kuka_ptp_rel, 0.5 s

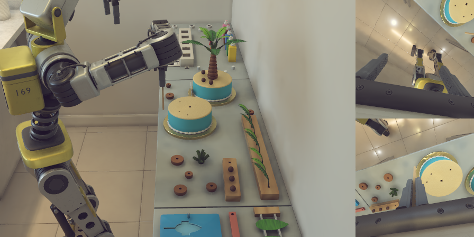R joints 110 17 -106 95 -72 79 -78, 418 -25 248, 0 -1 -100, 47 88 -1, 6. L joints -15 132 45 112 -44 94 -134, 323 237 436, 1 0 -100, 0 -100 0, 110. Torso joints 457. Base. Camera -123 -1354 1001, 35 77 -54, 91 -42 -1

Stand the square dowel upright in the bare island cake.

R: PTP_REL {A1 0.34, A2 0.24, A3 0.10, A4 0.86, A5 -0.05, A6 -0.08, A7 0.61}
R: GRIP(6.0)
L: PTP_REL {A1 0.60, A2 -0.31, A3 0.08, A4 0.61, A5 0.12, A6 0.10, A7 0.40}
SET_base({forward 116.4, left 2.7, turn_left 2.56})
